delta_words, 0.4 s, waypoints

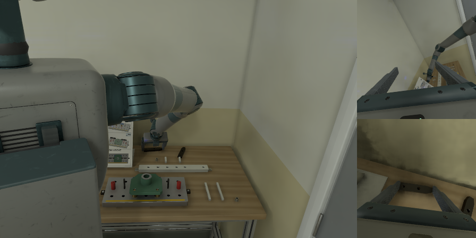R -110 788 1330, -14 81 57, 97 1 22, 111. L -595 190 924, 87 7 50, 44 35 -83, 128. Base. Camera 805, 2 41 91, 100 -6 0

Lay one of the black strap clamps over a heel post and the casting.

R up 4 near 2 tipright 1 close 10 L right 0 tipaway 0 B500500500
